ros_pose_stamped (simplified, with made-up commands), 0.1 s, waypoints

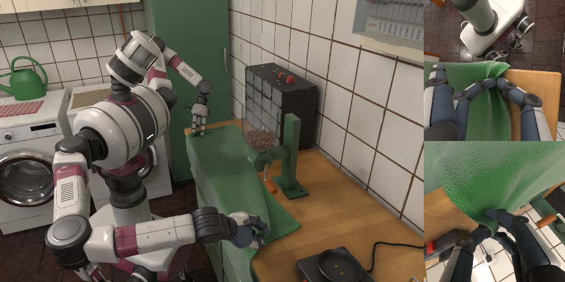R 694 -129 940, 34 70 -63, -59 68 44, 0, tips 0 -4 145, 23 -6 143, 0 13 149, -23 -6 143. L 136 413 901, -6 -52 -85, -67 65 -35, 1, tips 0 13 143, 23 -90 140, 0 -5 143, -23 -83 142. Camera 920 -774 1640, -44 76 -49, 88 47 -6
right_pose: {position: {x: 0.6940, y: -0.1291, z: 0.9398}, orientation: {x: -0.233, y: 0.872, z: 0.325, w: 0.283}}
right_gripper: {position: 0.0000}
right_thumb: {thumb_x: 0.0000, thumb_y: -0.0043, thumb_z: 0.1452}
right_index: {index_x: 0.0230, index_y: -0.0060, index_z: 0.1430}
right_middle: {middle_x: 0.0000, middle_y: 0.0131, middle_z: 0.1487}
right_ring: {ring_x: -0.0230, ring_y: -0.0055, ring_z: 0.1432}
left_pose: {position: {x: 0.1357, y: 0.4131, z: 0.9015}, orientation: {x: 0.340, y: -0.901, z: 0.239, w: 0.126}}
left_gripper: {position: 0.0011}
left_thumb: {thumb_x: 0.0000, thumb_y: 0.0135, thumb_z: 0.1434}
left_index: {index_x: 0.0230, index_y: -0.0897, index_z: 0.1396}
left_middle: {middle_x: 0.0000, middle_y: -0.0053, middle_z: 0.1431}
left_ring: {ring_x: -0.0230, ring_y: -0.0829, ring_z: 0.1423}

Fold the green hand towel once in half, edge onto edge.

right_pose: {position: {x: 0.6951, y: -0.1284, z: 0.9398}, orientation: {x: -0.233, y: 0.872, z: 0.325, w: 0.283}}
right_thumb: {thumb_x: 0.0000, thumb_y: 0.0100, thumb_z: 0.1375}
right_index: {index_x: 0.0230, index_y: -0.0064, index_z: 0.1427}
right_middle: {middle_x: 0.0000, middle_y: -0.0020, middle_z: 0.1432}
right_ring: {ring_x: -0.0230, ring_y: -0.0054, ring_z: 0.1436}
left_pose: {position: {x: 0.1377, y: 0.4115, z: 0.9028}, orientation: {x: 0.329, y: -0.897, z: 0.273, w: 0.109}}
left_gripper: {position: 0.0207}
left_thumb: {thumb_x: 0.0000, thumb_y: 0.0205, thumb_z: 0.1454}
left_index: {index_x: 0.0230, index_y: -0.1027, index_z: 0.1296}
left_middle: {middle_x: 0.0000, middle_y: -0.0193, middle_z: 0.1471}
left_ring: {ring_x: -0.0230, ring_y: -0.0979, ring_z: 0.1323}
